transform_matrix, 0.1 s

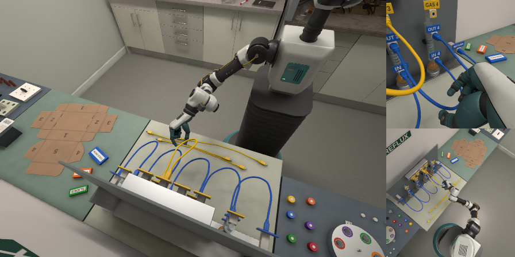R 526 -405 998, 54 26 -80, 57 -81 12, 15, tips 15 26 124, 15 68 125, 7 43 74, -10 40 66, -21 39 59. Base. Camera 864 -182 1679, -52 -24 -82, -36 93 -4
matrix: 0.616 0.572 0.541 0.526 0.524 -0.811 0.261 -0.405 0.588 0.123 -0.800 0.998; gripper: 0.015; thumb: 0.015 0.026 0.124; index: 0.015 0.068 0.125; middle: 0.007 0.043 0.074; ring: -0.010 0.040 0.066; little: -0.021 0.039 0.059
base: 0.000 0.000 0.000

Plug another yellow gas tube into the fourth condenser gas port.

matrix: 0.615 0.572 0.544 0.524 0.527 -0.810 0.257 -0.400 0.587 0.129 -0.799 1.001; ring: -0.010 0.041 0.065; little: -0.021 0.040 0.059
base: -0.020 0.026 0.027
